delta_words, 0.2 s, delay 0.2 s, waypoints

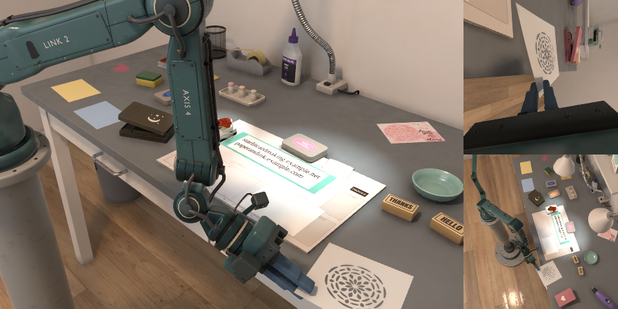R 111 566 505, 79 50 -34, 46 -87 -20, 12. Camera 582, 0 53 85, 100 0 0

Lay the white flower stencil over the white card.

R left 3 up 6 away 1 tipaway 0
